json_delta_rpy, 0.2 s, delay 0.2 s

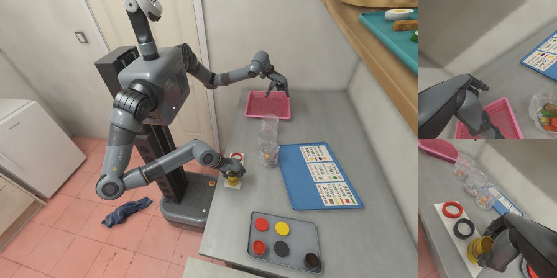R 389 -183 57, 1 0 -100, 91 42 0, 36, tips 17 20 124, 26 72 125, 6 72 124, -13 41 59. L 566 297 188, 0 0 -100, -98 -18 0, 69, tips 17 13 122, 29 -101 125, 6 -44 75, -13 -40 66. Base. Camera 503 -676 780, -27 67 -69, 96 25 -13

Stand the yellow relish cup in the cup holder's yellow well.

{"right": {"position": {"x": 0.1, "y": -0.2, "z": -4.8}, "grip": 0.22}}
